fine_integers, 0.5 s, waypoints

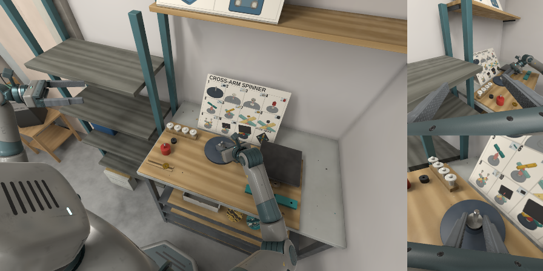R 681 -46 60, 46 61 -65, 80 -60 0, 36. L 450 498 343, 74 -64 -20, -63 -76 13, 128. Camera 119 -234 851, 56 29 -77, 48 -88 2
68136,-4580,6005,-22838,-11395,-10561,3582,44954,49802,34284,20108,-6037,15551,12800

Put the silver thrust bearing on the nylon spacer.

68029,-4712,6814,-22862,-11428,-10595,5382,44954,49749,34301,20108,-6052,15562,12800
